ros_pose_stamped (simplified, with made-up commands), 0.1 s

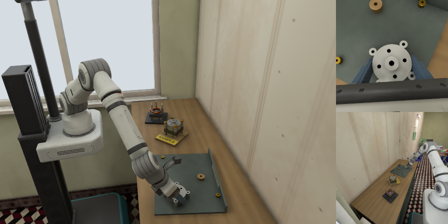R 432 -537 29, 51 15 -85, 29 -96 1, 73. Camera 237 -1171 735, 22 85 -48, 97 -25 -1
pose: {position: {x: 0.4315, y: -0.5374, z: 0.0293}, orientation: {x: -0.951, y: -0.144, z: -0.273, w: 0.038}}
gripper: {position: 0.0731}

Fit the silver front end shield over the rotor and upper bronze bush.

pose: {position: {x: 0.4315, y: -0.5366, z: 0.0371}, orientation: {x: -0.949, y: -0.152, z: -0.272, w: 0.040}}
gripper: {position: 0.0632}
